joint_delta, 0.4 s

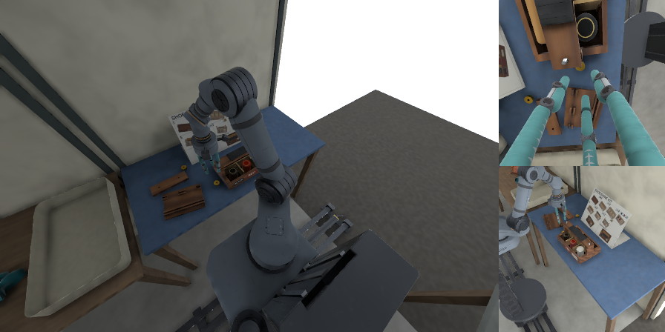R joints 42 -57 25 113 -13 49 -123, 502 -14 159, 0 0 -100, -81 -58 0, 48. Torso joints 781. Base. Camera 1 125 808, 50 -36 -79, -58 -81 0

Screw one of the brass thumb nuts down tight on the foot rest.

R504496531508514453514500
